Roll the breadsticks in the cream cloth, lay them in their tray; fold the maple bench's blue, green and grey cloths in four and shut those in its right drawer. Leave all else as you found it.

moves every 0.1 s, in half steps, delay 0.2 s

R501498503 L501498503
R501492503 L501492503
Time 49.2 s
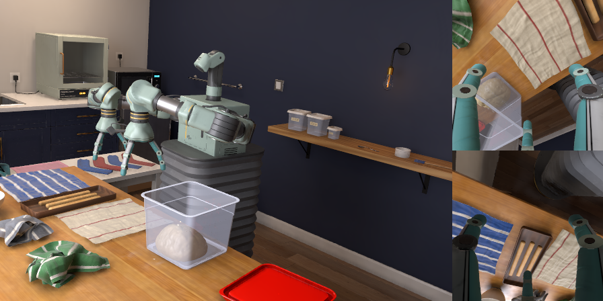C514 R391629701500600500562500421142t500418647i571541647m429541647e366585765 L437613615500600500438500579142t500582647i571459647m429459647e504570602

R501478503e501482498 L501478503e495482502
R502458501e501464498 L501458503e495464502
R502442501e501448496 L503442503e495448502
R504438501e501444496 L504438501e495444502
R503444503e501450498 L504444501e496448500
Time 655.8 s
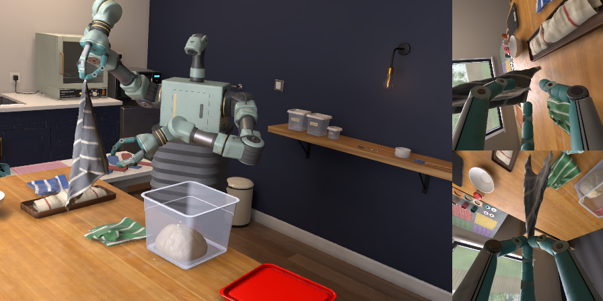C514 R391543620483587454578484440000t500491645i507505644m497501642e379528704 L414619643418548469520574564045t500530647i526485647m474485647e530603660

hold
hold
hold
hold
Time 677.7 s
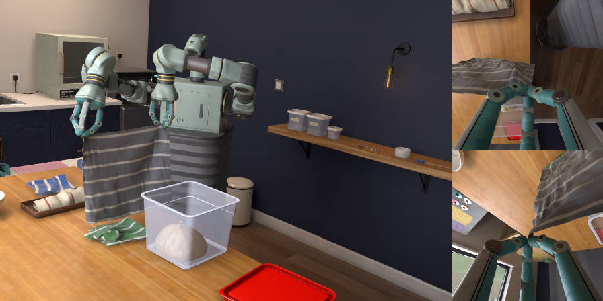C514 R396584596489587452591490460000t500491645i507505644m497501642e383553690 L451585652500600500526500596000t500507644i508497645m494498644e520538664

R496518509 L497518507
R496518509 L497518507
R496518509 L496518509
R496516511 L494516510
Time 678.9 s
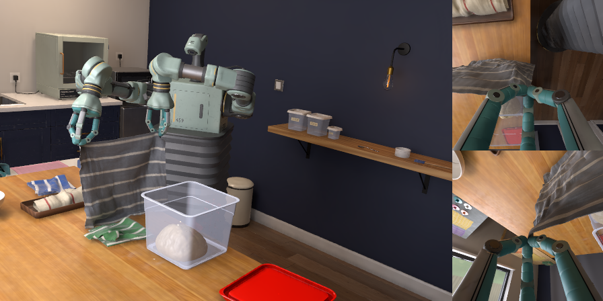C514 R392592601489588454591491460000t500491645i507505644m497501642e374558693 L447594657500600500526500596000t500507644i508497645m494498644e517544662

R479512526 L481512527
R481510527506500502500 L481512527
R482510525 L480512524
R482512525504500500500 L480512524
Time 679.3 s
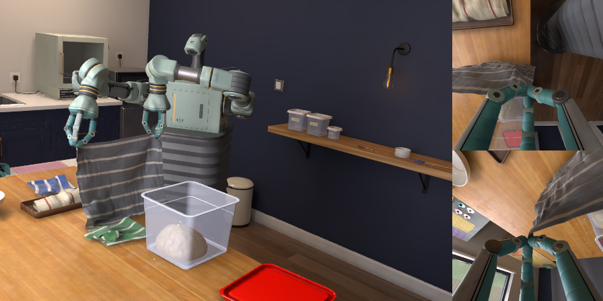C514 R388595605488589456591492459000t500491645i507505644m497501642e370559695 L443596660500600500526500596000t500507644i508497645m494498644e513545662

R482512525504502501500 L482512525
R481514527506502502500 L481512527502500501500
R481512527 L481512527
R479512526506500502500 L481514527504500501500
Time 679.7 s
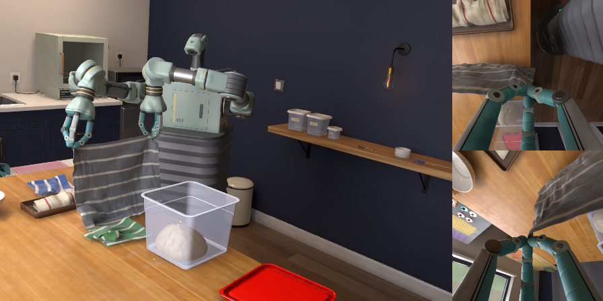C514 R384597608487590459591494459000t500491645i507505644m497501642e367560697 L440598664500600500526500596000t500507644i508497645m494498644e509546662

R479512526 L481514527503500503500
R481512527506500502500 L481514527503500503500
R481512527 L482512525503500503500
R484510524503502503500 L482510523503500503500
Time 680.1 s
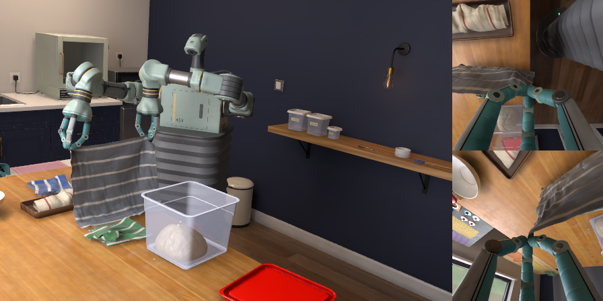C514 R380600612486591461591496458000t500491645i507505644m497501642e363561700 L436601668499600502526498596000t500507644i508497645m494498644e506549662

R485510522503502503500 L485510522503500503500
R488508519 L488508519
R492506514504500501500 L492506516501500503500
R496502509502500501500
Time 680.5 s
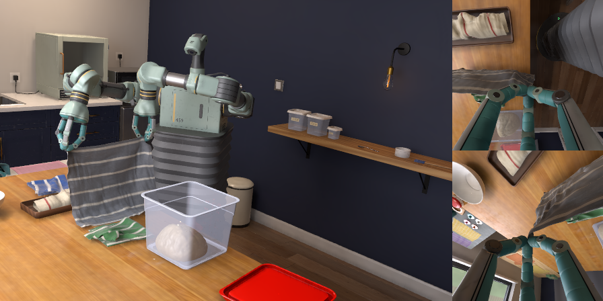C514 R377602615485592463591498458000t500491645i507505644m497501642e360562702 L432603671497600504526497596000t500507644i508497645m494498644e504551662

R500498506
L501498503
hold
hold
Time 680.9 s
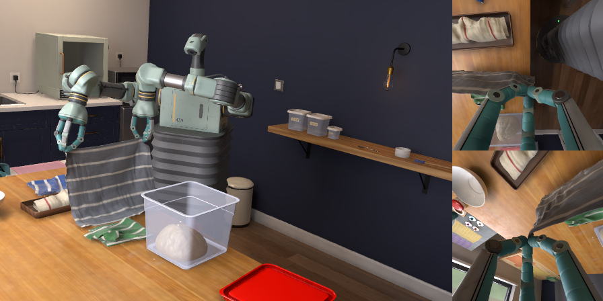C514 R376603617484592464591499458000t500491645i507505644m497501642e359562703 L431604673496600504526497596000t500507644i508497645m494498644e503552662

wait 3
R504496501
hold
hold
R504496501
R503498503 L503498503
R500502506 L500502506
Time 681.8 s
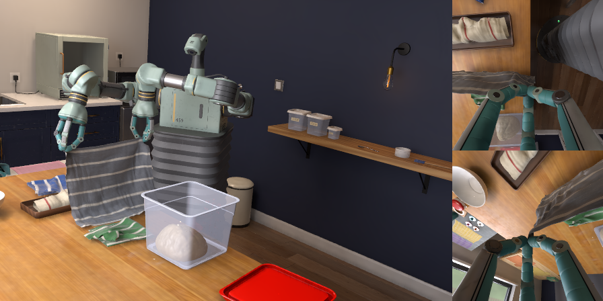C514 R376603617484592464591499458000t500491645i507505644m497501642e360562703 L431604673496600504526497596000t500507644i508497645m494498644e503552662

R495506513502500501500 L496508511502500501500e490516498
R488512519504500501500 L492514516e484524498
R484518524 L488518519
R482522525506500502500 L487520523501500503500
R481526527506502502500 L486522525
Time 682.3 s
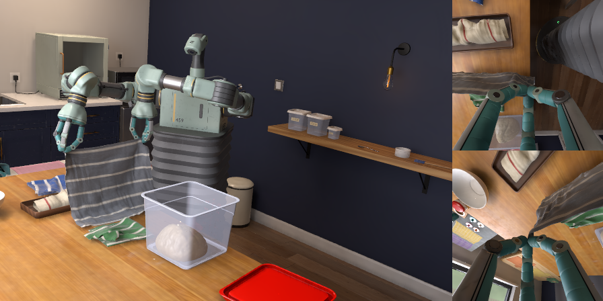C514 R374605619484592465591500458000t500491645i507505644m497501642e358563704 L430606674496600505526496596000t500507644i508497645m494498644e501554662

R483528528506502502500 L486526525501500503500
R485528526506502502500 L487528521501500503500
R487528523504500500500 L491528518503500503500
R491528518504500500500 L494528515
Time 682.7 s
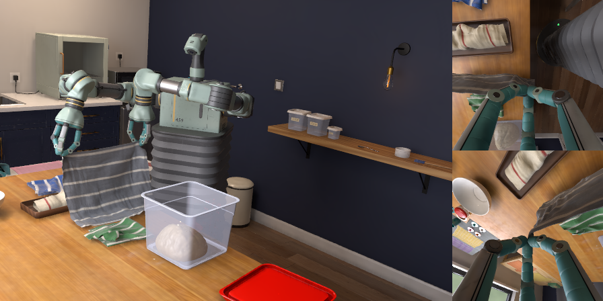C514 R370610623482593468590502457000t500491645i507505644m497501642e355565707 L427610678495600505526496596000t500507644i508497645m494498644e498558662

R495530513 L497528512
R500530511503500499500 L501530509503500503500
R502530507 L503532508
R502530507501500498500 L504532506503500503500
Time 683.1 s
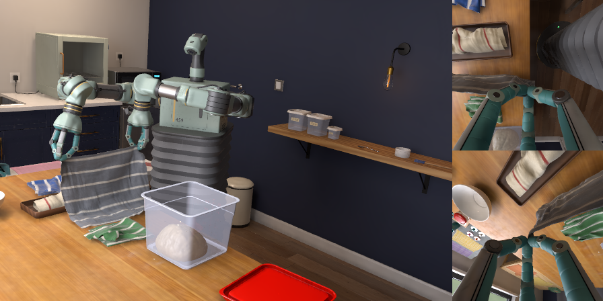C514 R369615625483594470590503457000t500491645i507505644m497501642e353568708 L425615680494600507526495596000t500507644i508497645m494498644e498562661

R502532505501500498500 L504534506
R502534505501500498500 L505534504503500503500
R504534506503500499500 L503534503
R504534506503500499500 L505534504503500503500
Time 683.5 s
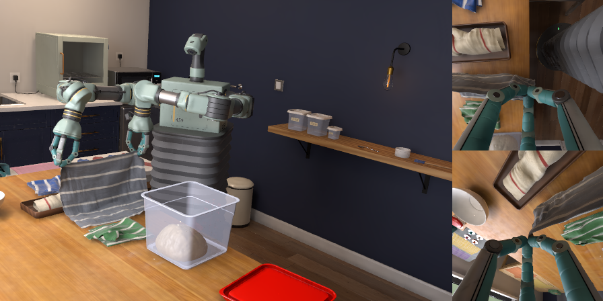C514 R369621625484594470590502457000t500491645i507505644m497501642e352571708 L425621680492599508527494596000t500507644i508497645m494498644e499567660

R504532506 L505534504
R505534504501500498500 L505534504503500503500
R505534504501500498500 L505534504
R506532500 L507534503503500503500
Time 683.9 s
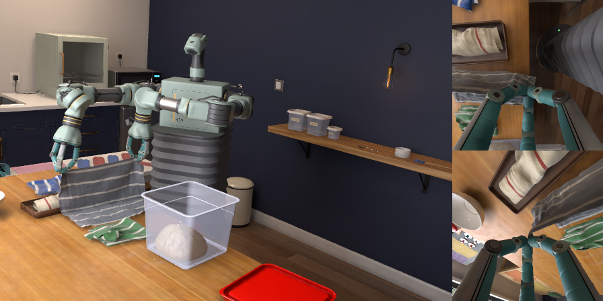C514 R369627626485595472590502457000t500491645i507505644m497501642e352575709 L426627681491599510527493596000t500507644i508497645m494498644e500572659

R509532499501500498500e507518492 L509534499503500503500e512540496
R512532496500498496500e511534487 L512534496503500503500
R515532495e511532489 L516534493503500503500
R516534493e513538488 L516534491503500503500
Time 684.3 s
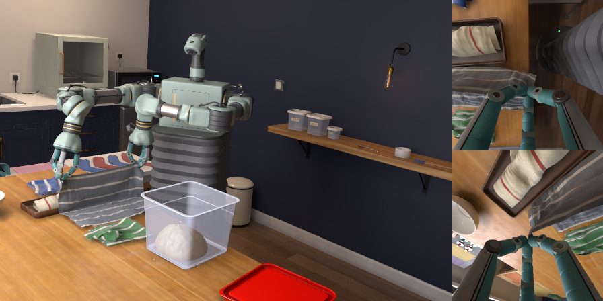C514 R370632626486595472590501457000t500491645i507505644m497501642e352578708 L426633680489599511527492596000t500507644i508497645m494498644e502577659

R516534491499500497500e513528488 L519536490503500503500
R519532490498500495500e515526484 L520534488503500503500
R520530488e517526485 L520532488503500503500
R520530488 L520530488503500503500
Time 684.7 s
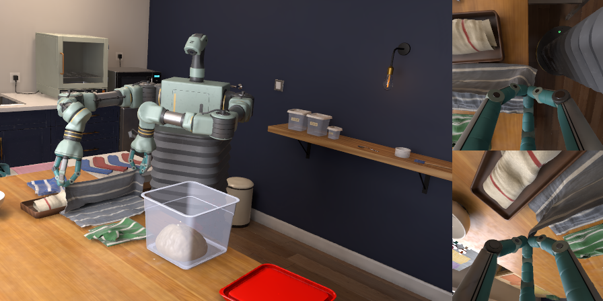C514 R372638624488595472591499458000t500491645i507505644m497501642e354583707 L429639679487598513527491596000t500507644i508497645m494498644e505583658

R520528488497498497500 L520528487
R520528488 L522528487503500503500
R520526488498498495500 L523528485
R521524485 L523528485503500503500
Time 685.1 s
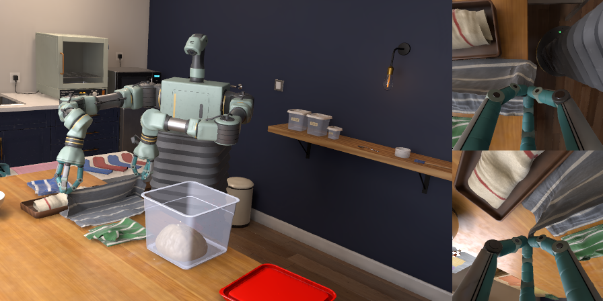C514 R375644622490595471591496458000t500491645i507505644m497501642e356587706 L432644676486598515527490596000t500507644i508497645m494498644e510587658

R524524484498500495500 L524526484
R527524481497500497500 L525524480503500503500
R529524481497500497500 L528524479
R529524481497500497500 L528524479503500503500
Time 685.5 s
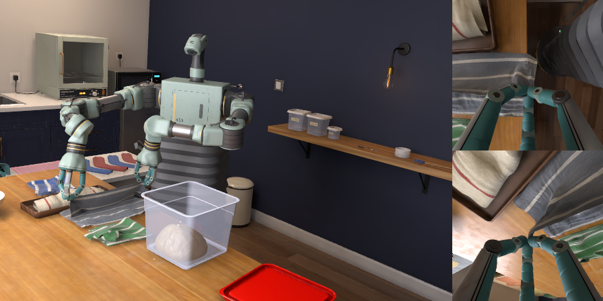C514 R378648619493595470591494459000t500491645i507505644m497501642e358590704 L435649674484597516527489596000t500507644i508497645m494498644e514590657

R530524479497500497500 L528524479
R527520481495500496500 L528522479503500503500
R527518481 L527520481
R522516483497498497500 L524518484
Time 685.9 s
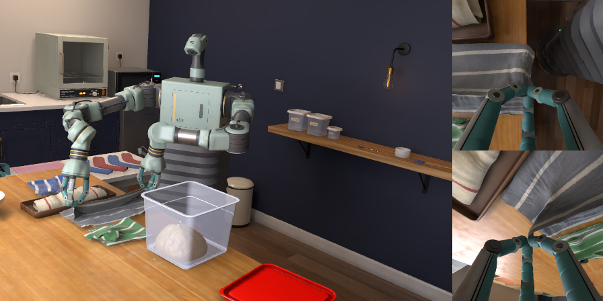C514 R383652615495595468591491459000t500491645i507505644m497501642e362593701 L439653670483597518527488595000t500507644i508497645m494498644e520593657

R520512487 L520512487
R514510491499500497500 L514510491
R510504496 L511504494
hold
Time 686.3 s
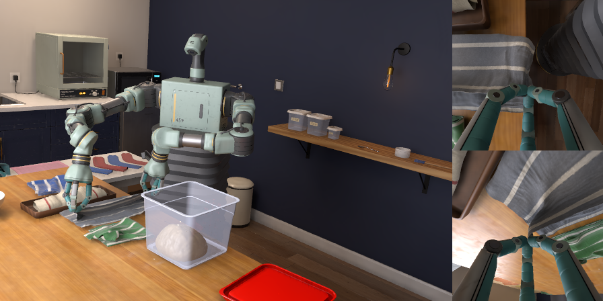C514 R386655613497594467591489460000t500491645i507505644m497501642e365595699 L442656667482597518528487595000t500507644i508497645m494498644e523594657

R504498501
hold
hold
R504498501 L502498501502500501500
R508500497 L508502497
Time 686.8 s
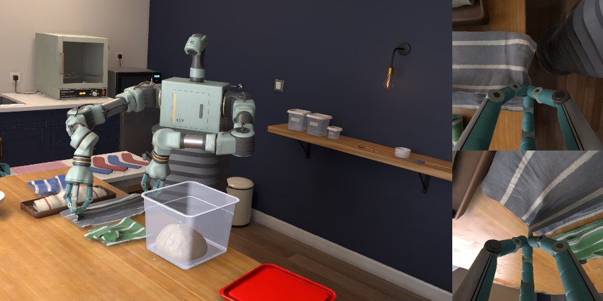C514 R386656612497594467591489459000t500491645i507505644m497501642e366596699 L443656667482597518528487595000t500507644i508497645m494498644e524595657

R514506491 L514508491501500503500
R521512485 L524514484503500503500
R527516481 L528516479503500503500
R528518479 L530518478503500503500
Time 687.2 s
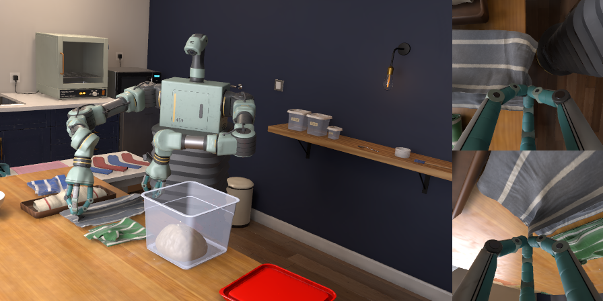C514 R388657611497594467591489459000t500491645i507505644m497501642e368596698 L444657665481596519528486595000t500507644i508497645m494498644e526596658

R528516479 L529516477503500503500
R522514483 L525516480
R519512486 L522514483501500503500
R517510490501500498500 L519512486501500503500
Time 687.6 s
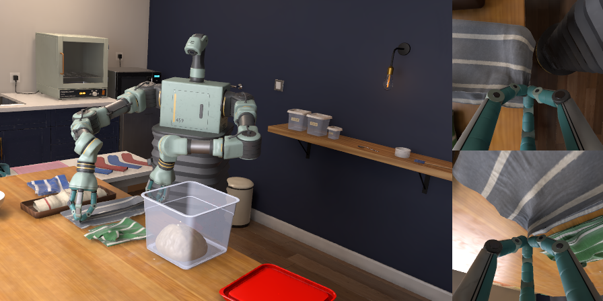C514 R392660607497595467591489459000t500491645i507505644m497501642e373598694 L449660661480596521528485595000t500507644i508497645m494498644e530597658

R514510491 L517510490
R514508493 L514508491
R511506494501498498500 L511504494502500501500
L508502497
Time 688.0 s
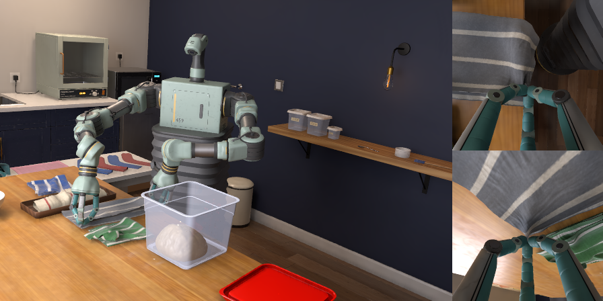C514 R394662605498595468590488459000t500491645i507505644m497501642e377599692 L451663659479595522528485595000t500507644i508497645m494498644e533598659

hold
R503498503500500500500
hold
hold
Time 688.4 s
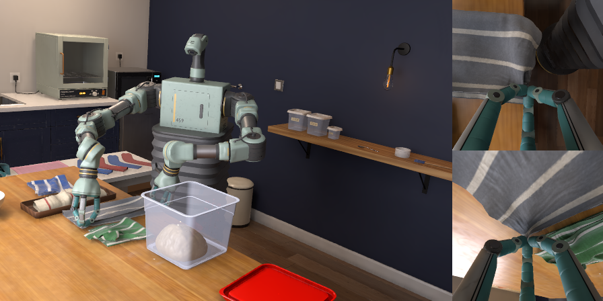C514 R395663604499595468591488460000t500491645i507505644m497501642e378599692 L452663658478595522528484595000t500507644i508497645m494498644e534599659

hold
hold
R500496504
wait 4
R501496503 Lt500492496
R502496501 L504498501498500499500t500493496i487506492m511505493
R502496501501500498500t500508496i489493494m506497497 L504498501496500499500t500496498i490504495m508503496
R503494499t500500499i499498499m497502501 L506496500t500503500i499499499m499498500
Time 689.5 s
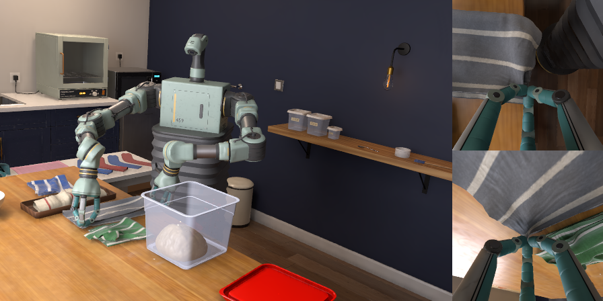C514 R395663604498595468591488460000t500491645i507505644m497501642e378599692 L452663658479595522528484595000t500507644i508497645m494498644e534599659

Rt500495501i505502502m491506504 L506496500497500497500t500507502i504496501m494495502
R502494501503500499500t500493501i507503502m489507504 L506496500497500497500t500509502i506495501m493494502
R502494501 L504496501497500497500t500507502i507495502m493494502
R502494501t500495501i505503501m494504502 L504498501497500497500t500505501i505497501
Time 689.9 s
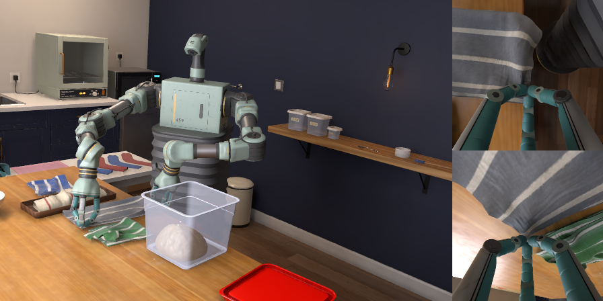C514 R395663604499595469591487460005t500488646i509506645m492504644e379599691 L453663658480596521528485595006t500512645i510495645m490495645e534598659

R504494501501500498500i504502500 L504498501497500497500t500504500i504498500m496498500
R504494501t500497500i504502500m496502500 L504498501497500497500t500504500i503498500m497498500
R504494500t500497500m497502500 L504496501497500497500t500504500i504498500m496498500
R503494499501500498500i502501500 L504496500497500497500
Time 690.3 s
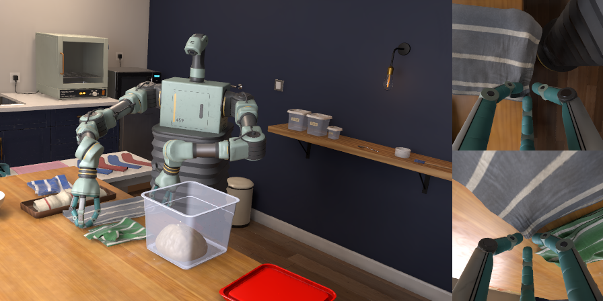C514 R395663603500595470590487459020t500482647i516509647m485509647e380598690 L454663658482596519528486595021t500519647i516491646m484491646e533597658

R503492499 L510496497495500496500
R501488498 L514494493
R501484496 L516494491495500496500
R501482496 L517494490495500496500
